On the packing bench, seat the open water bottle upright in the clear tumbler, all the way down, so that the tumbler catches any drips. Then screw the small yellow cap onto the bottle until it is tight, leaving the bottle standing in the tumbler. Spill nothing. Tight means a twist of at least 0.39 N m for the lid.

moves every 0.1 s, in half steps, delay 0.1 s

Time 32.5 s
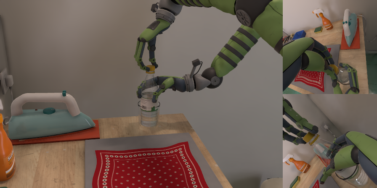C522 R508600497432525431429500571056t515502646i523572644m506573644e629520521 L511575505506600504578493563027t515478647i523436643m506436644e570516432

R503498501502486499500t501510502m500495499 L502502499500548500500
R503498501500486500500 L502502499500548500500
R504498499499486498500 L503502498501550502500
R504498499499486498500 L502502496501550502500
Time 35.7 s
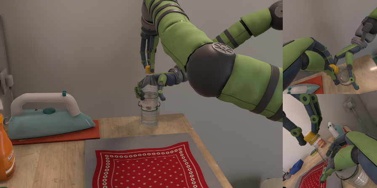C522 R512600498478526406403500522055t515503646i524573644m506573645e627534531 L510575504502600493530493405027t514478647i523436643m506436644e539543394

L503498501500500500500
hold
hold
hold
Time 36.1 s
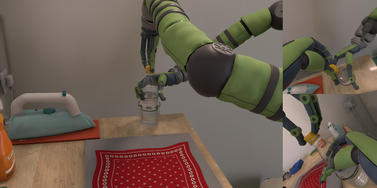C522 R512600498478526406403500522055t515503646i524573644m506573645e627534531 L510575504502600493530493405027t514478647i523436643m506436644e539543395

Lt502484500
L502498499
hold
hold
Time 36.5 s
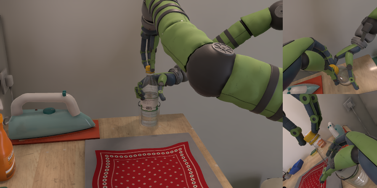C522 R512600498478526406403500522055t515503646i524573644m506573645e627534531 L510575504502600493530493405027t515478647i523436643m506436644e539543395

hold
L503498501t501490500i499505499m500504498
Lt500498500i500501500m500501500
Lt500501500i500499500m500499500
Lt500501500i500498500m500498500
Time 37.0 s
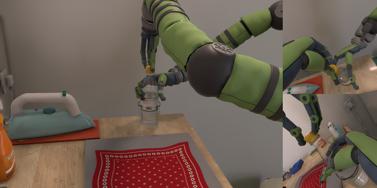C522 R512600498478526406403500522055t515503646i524573644m506573645e627534531 L511575504502600493530493405029t515480647i523436644m506436644e539543395

Lt500501501i500498500m500497500
Lt500502500i500497500m500497500
Lt500509500i500493500m500494500
Lt500510499i500495500m500496500
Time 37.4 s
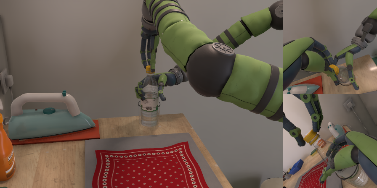C522 R513600497478526406403499522055t515503646i524573644m506573645e627534531 L511575504502600493530493405035t515482647i523432644m506432644e539543395

Lt500507499i500498500
Lt500502499
R502498499499502498500 L502500499503490501500
R502498499499508498500 L501502497506468501500
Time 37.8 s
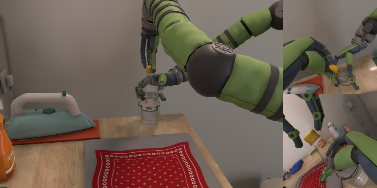C522 R513600497478526406403499522055t515503646i524573644m506573645e627534531 L511575504502600493530493405046t515490646i523429644m506429644e539543395

R501498497500514500500 L499502496508448504500
R501498497500518500500 L502502496509436506500
R501498497500520500500 L506500498510432508500t500501500e512462489
R501498497500520500500 L507500500510432508500
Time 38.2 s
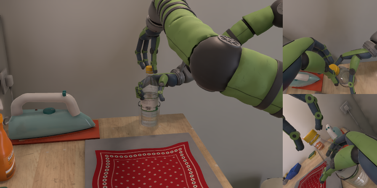C522 R512600497471525408405499530055t515503646i524572644m506573645e628532532 L510576504501600498558498418045t515489646i523429644m506429644e540539391

R501498497500520500500 L508500502509432511500
R502498499500518500500 L507500503508432512500
R502498499499518498500 L507500503508430512500e518472541
R502498499499518498500 L507500503505430511500
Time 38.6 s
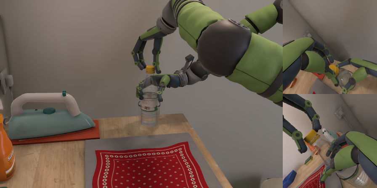C522 R511600497460525412409499541055t515503646i524572644m506573645e631530533 L511576504495600503586506449046t515490646i523429644m506429644e543531392

R501498497502518499500 L507500503503430512500
R501498497502520499500 L505500504502432513500
R501498497500520500500 L505500504502432513500e524500583
R499498496500520500500 L505500504499432513500
